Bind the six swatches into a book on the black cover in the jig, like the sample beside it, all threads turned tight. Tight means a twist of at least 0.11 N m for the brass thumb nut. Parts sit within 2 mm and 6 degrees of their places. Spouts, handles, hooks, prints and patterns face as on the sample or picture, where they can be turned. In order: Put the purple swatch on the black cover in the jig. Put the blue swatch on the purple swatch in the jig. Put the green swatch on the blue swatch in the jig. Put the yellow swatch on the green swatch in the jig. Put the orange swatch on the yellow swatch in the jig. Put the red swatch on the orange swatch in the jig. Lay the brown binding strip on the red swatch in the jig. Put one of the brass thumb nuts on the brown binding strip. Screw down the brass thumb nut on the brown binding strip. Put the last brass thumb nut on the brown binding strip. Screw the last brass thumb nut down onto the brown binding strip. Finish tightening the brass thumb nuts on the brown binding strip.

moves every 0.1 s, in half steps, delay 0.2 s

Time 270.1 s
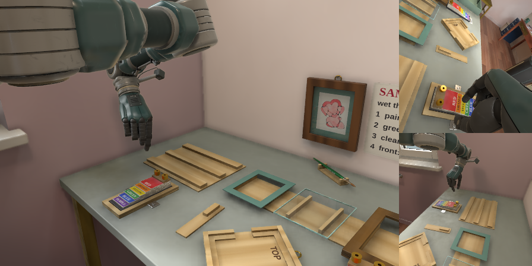C520 R461579445500600501545500410013t515527624i515567625m506543574r490541566l478539559e494503409

done
